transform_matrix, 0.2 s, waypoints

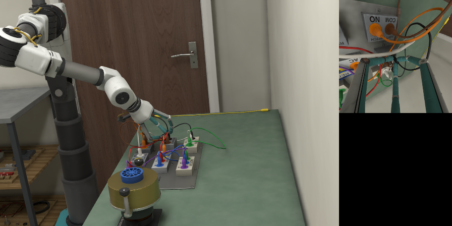R 446 -358 61, 45 50 -74, 42 61 67, 12, tips 0 -14 199, 9 6 198, -11 7 199. Base. Camera 516 -1955 664, -3 95 -31, 99 0 -11
matrix: -0.785 0.422 0.453 0.446 0.616 0.609 0.501 -0.358 -0.065 0.672 -0.737 0.061; gripper: 0.012; thumb: 0.000 -0.014 0.199; index: 0.009 0.006 0.198; middle: -0.011 0.007 0.199
base: 0.000 0.000 0.000

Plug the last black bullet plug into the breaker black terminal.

matrix: -0.787 0.498 0.366 0.446 0.616 0.676 0.404 -0.357 -0.046 0.543 -0.838 0.062; gripper: 0.000; thumb: 0.000 -0.007 0.197; index: 0.003 0.002 0.196; middle: -0.003 0.002 0.196
